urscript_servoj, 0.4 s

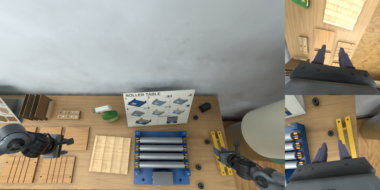R joints 31 79 -113 103 15 -23 -94, 214 -449 128, 37 2 -93, 5 -100 -1, 36. L joints 74 84 -120 126 -52 -27 -147, 229 391 263, 0 1 -100, -100 0 0, 43. Torso joints 753. Base. Head 0 69. Camera 216 0 1010, 36 0 -93, 0 -100 0
servoj([0.5347, 1.3715, -1.9735, 1.8054, 0.2643, -0.3995, -1.6444]) # right
rq_move(156) # right
servoj([1.2937, 1.4738, -2.0962, 2.2072, -0.9013, -0.4692, -2.5591]) # left
rq_move(139) # left
set_torso([0.753])
set_base([0.000, 0.000, 0.0000])
set_head([0.0010, 1.1983])

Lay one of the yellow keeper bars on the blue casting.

servoj([0.2850, 1.1446, -2.0199, 1.3849, 0.7903, -0.2266, -1.6451]) # right
servoj([1.2939, 1.4745, -2.0961, 2.2069, -0.9012, -0.4687, -2.5601]) # left
set_base([0.000, 0.000, -0.0001])
